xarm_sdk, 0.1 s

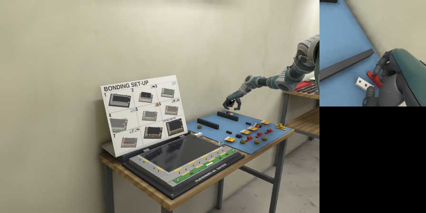R 145 -785 36, 0 -1 -100, 93 -36 0, 15, tips 17 26 106, 17 68 107, 6 43 74, -10 41 66, -22 39 59. Base. Camera 693 796 565, -5 -95 -30, -100 5 1
arm.set_servo_cartesian([144.6, -785.0, 35.6, 179.7, 0.2, 69.1])
arm.set_gripper_position(135)
arm.move_thumb(16.7, 25.7, 105.9)
arm.move_index(17.2, 68.4, 107.2)
arm.move_middle(6.5, 43.3, 73.9)
arm.move_ring(-9.8, 40.5, 65.7)
arm.move_little(-21.5, 39.0, 59.2)
base.move(0.0, 0.0, 0.0)

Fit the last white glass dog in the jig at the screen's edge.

arm.set_servo_cartesian([144.8, -783.6, 32.4, 179.7, 0.3, 69.1])
arm.set_gripper_position(136)
arm.move_thumb(16.7, 25.6, 105.9)
arm.move_index(17.2, 68.9, 107.3)
arm.move_middle(6.5, 43.3, 74.0)
arm.move_ring(-9.8, 40.5, 65.2)
arm.move_little(-21.3, 39.1, 59.3)
